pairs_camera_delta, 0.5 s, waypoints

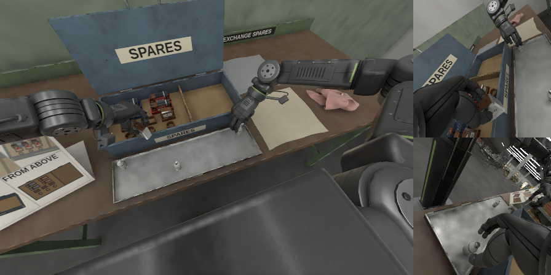R 129 -46 592, -1 53 85, -79 52 -33, 40, tips 13 13 105, 20 66 105, 6 65 105, -8 34 56, -18 33 49. L -203 -31 477, 4 47 88, -50 78 -39, 20, tips 13 -23 104, 20 -55 105, 6 -55 105, -8 -35 48, -18 -34 43. Base. Head -20 58. Camera 539, 0 -53 -85

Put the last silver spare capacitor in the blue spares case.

R: position x=+0 y=+6 z=+10 rotation rx=+0.0 ry=+0.3 rz=+0.5 thumb thumb_x=+0 thumb_y=+0 thumb_z=+0 index index_x=+0 index_y=+0 index_z=+0 middle middle_x=+0 middle_y=+0 middle_z=+0 ring ring_x=+0 ring_y=+0 ring_z=+0 little little_x=+0 little_y=+0 little_z=+0 | L: position x=-16 y=-41 z=+30 rotation rx=+0.6 ry=-12.3 rz=-19.8 grip=-14 thumb thumb_x=+3 thumb_y=-20 thumb_z=-7 index index_x=-1 index_y=+10 index_z=-3 middle middle_x=-1 middle_y=+10 middle_z=-4 ring ring_x=-1 ring_y=-1 ring_z=-1 little little_x=+0 little_y=-1 little_z=-1 | base forward=+0 left=+0 turn_left=+0.0
